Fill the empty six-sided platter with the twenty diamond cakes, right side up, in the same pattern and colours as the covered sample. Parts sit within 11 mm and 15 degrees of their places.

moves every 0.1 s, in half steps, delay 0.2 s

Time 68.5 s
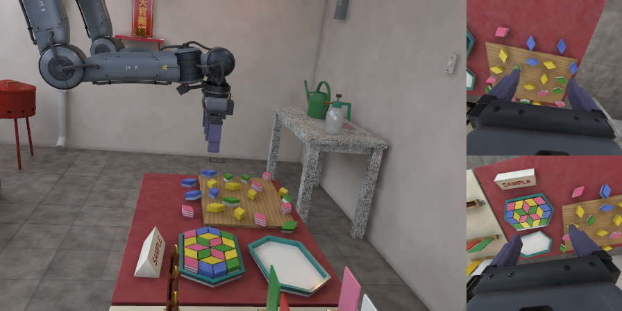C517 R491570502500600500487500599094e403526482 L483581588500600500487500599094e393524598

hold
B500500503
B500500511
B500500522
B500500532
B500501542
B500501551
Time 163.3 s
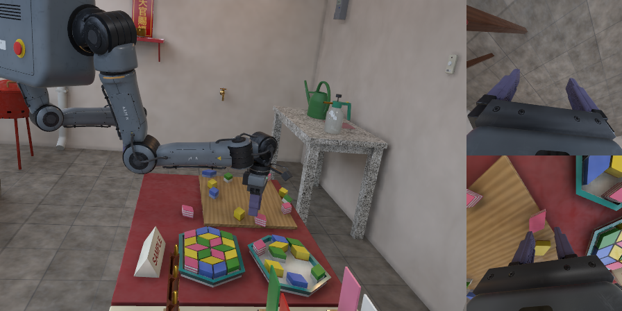C517 R527629535500600500477500403040e440588524 L404644661500600500417500556094e337587600

R459500600
R457500601
R456500600
R456500600
R459498600
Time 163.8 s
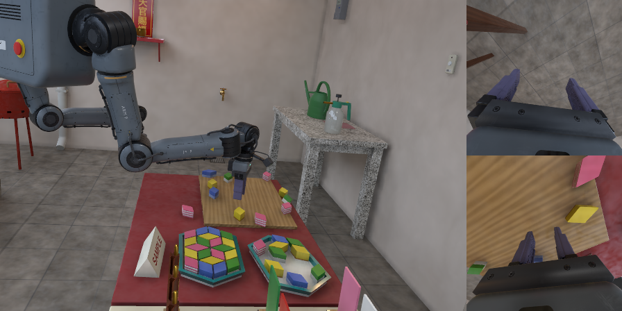C517 R515629563500600500477500403040e434588528 L404644661500600500417500556094e337587600

R459498600
R459500600
R457500601
R456500600
R457500599
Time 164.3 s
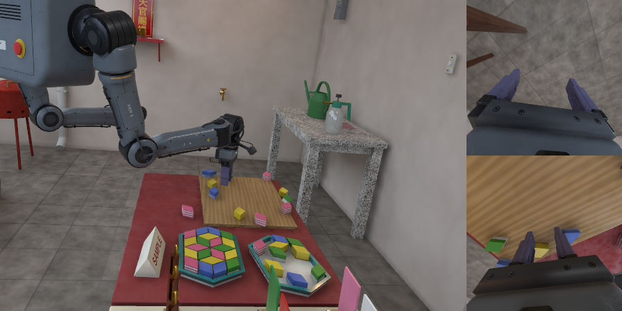C517 R504629588500600500477500403040e436587534 L404644661500600500417500556094e337587600

R461498596
R464498585
R468500571
R477500553
R484500534
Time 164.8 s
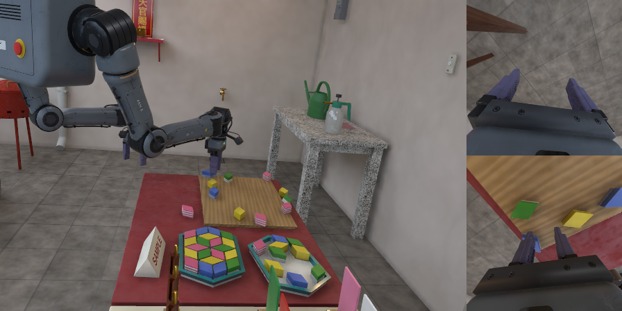C517 R492629618500600500477500403040e440582545 L404644661500600500417500556094e337587600

R491500521
hold
hold
hold
hold
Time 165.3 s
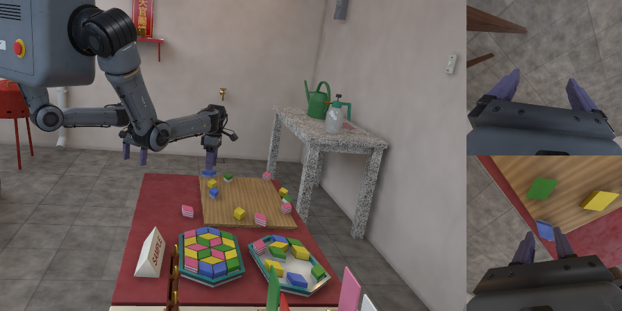C517 R488629627500600500477500403040e442579550 L404644661500600500417500556094e337587600

R499504498
R496510498498500501500
R495512497
R496512498
R499514498
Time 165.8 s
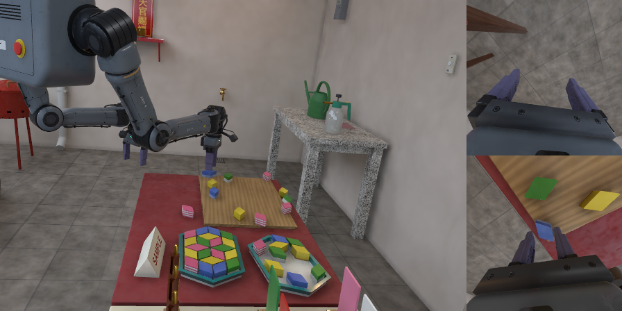C517 R488630627500600500477500403040e442579550 L404644661500600500417500556094e337587600

R500516500
R500512500
hold
hold
hold
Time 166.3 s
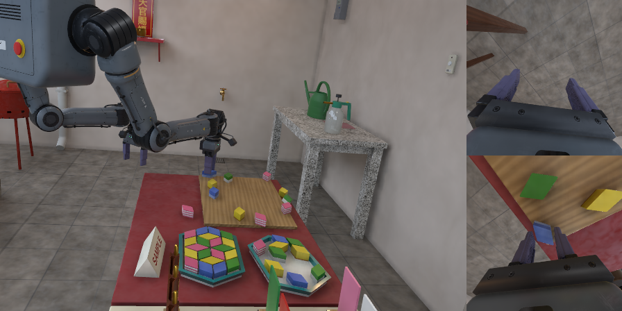C517 R487634626499600499477499403040e442580549 L404644661500600500417500556094e337587600

R500498500500500500497
hold
hold
hold
hold
R500500500500500500497
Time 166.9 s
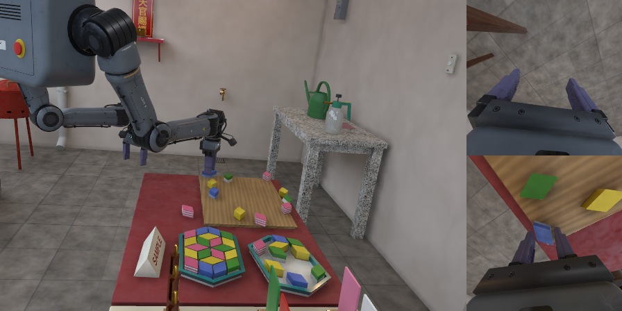C517 R487634626499600500477499403038e442580549 L404644661500600500417500556094e337587600

hold
R500500500500500500497
hold
R500500500500500500497
hold
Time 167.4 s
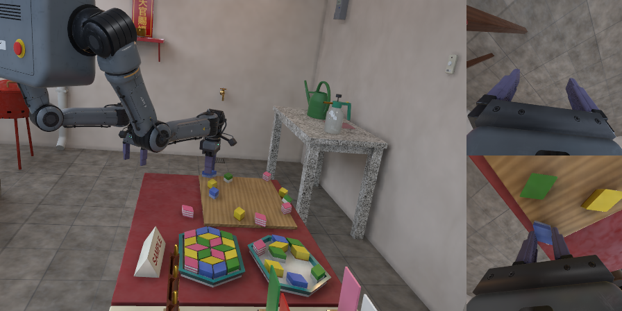C517 R487634626499600500477499403031e442580549 L404644661500600500417500556094e337587600

hold
R500492500500500500497
R500478500
R507466486500504500500
R519458458500514500500
R532466429500526500497
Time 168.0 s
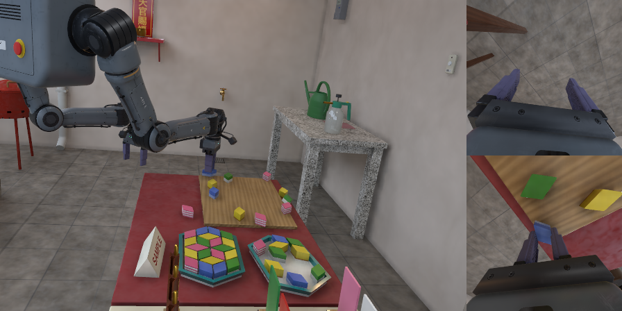C517 R487631626499600499477499403028e441580550 L403644661500600500417500556094e337587600

R539486410500532500500
R542498404500534500500
R542500404500534500500
R542500404500534500500
R544500403498536501500
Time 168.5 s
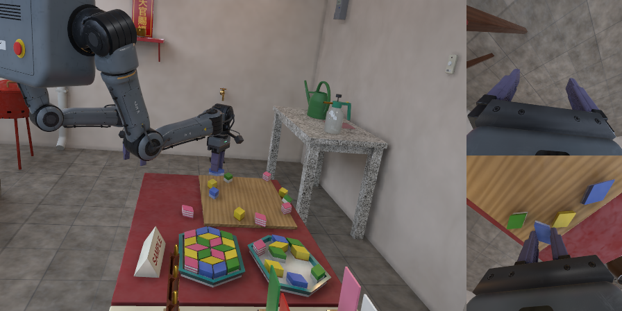C517 R496625607500600500455500411027e437585540 L404644661500600500417500556094e337587600

R544500403498536501497e501510457
R545500405499534498500e501510457
R544500403499534498500e500508466
R542500404500534500500
R542500404500534500500
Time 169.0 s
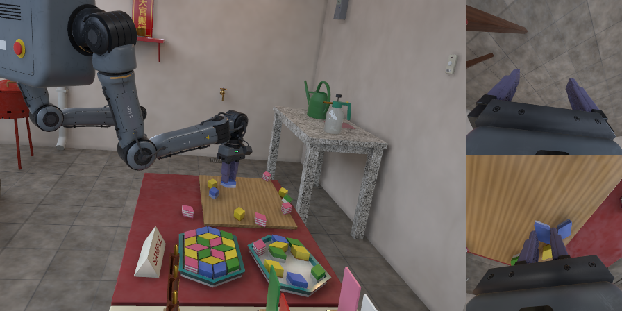C517 R508624580499600501428500431026e435588529 L404644661500600500417500556094e337587600

R542500404497536500500
R544500403497536500500
R544500403500534500500
R544500403500534500500
R542500404500534500500
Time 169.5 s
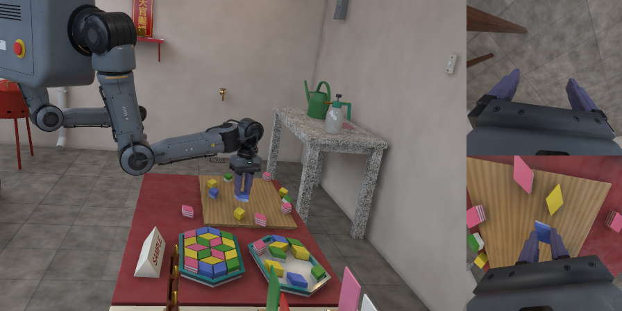C517 R519625553499600501409500459025e436589522 L404644661500600500417500556094e337587600

R544500406499534498500
R544500406499536498500
R544500403500536500500
R544500403500534500500
R544500403497534500500
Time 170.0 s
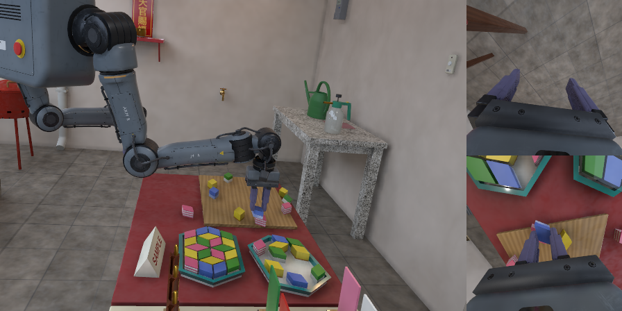C517 R531625526500600501400500492025e443588517 L403644661500600500417500556094e337587600

R542500404497534500500
R542498404500534500500
R544498403500534500500
R544500403499536498500
R542500404499536498500
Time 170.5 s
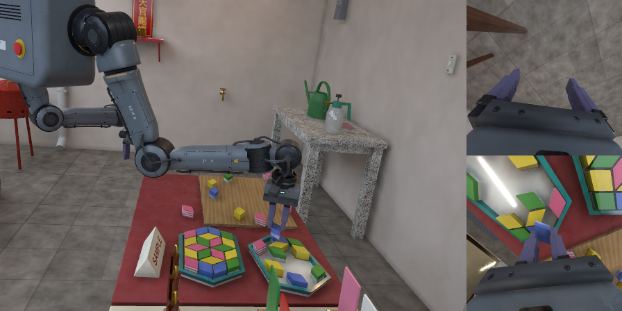C517 R543625498500600501403499525025e454584509 L403644661500600500417500556094e337587600

R541500406499534498500
R542498410499532498500
R538500418499528498500
R531504432500524500500
R521506451500518500500
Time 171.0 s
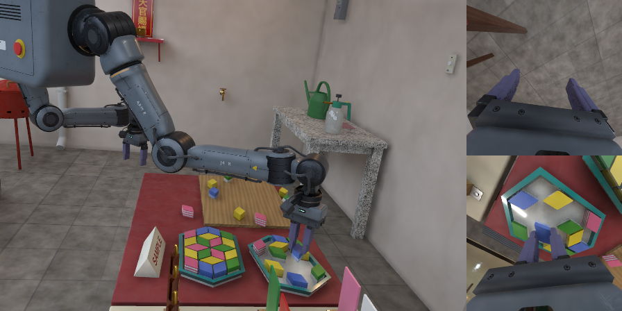C517 R553625474500600501415499553025e468575498 L403644661500600500417500556094e337587600

R514508470497512500500
R506510485
hold
hold
hold
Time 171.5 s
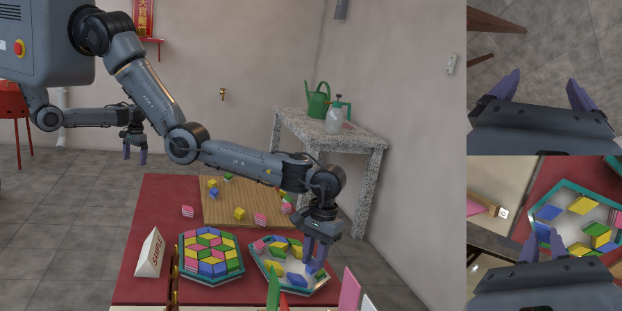C517 R560627460500600501426500568025e476567493 L404644661500600500417500556094e337587600

R499504498500502500500
R499510496
R497518497
R499524498
R500526500
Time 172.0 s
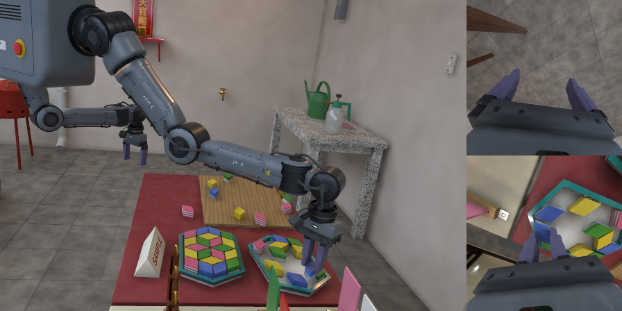C517 R560628459500600501427500568025e476567492 L404644661500600500417500556094e337587600

R500518500
R500508500
hold
hold
R500500500500500500514
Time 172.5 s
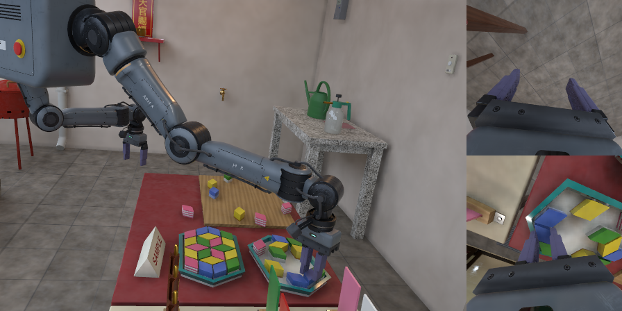C517 R559633459500600501427500568025e476567492 L404644661500600500417500556094e337587600

hold
hold
hold
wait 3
R498490507500498500500
R494480518500494500500
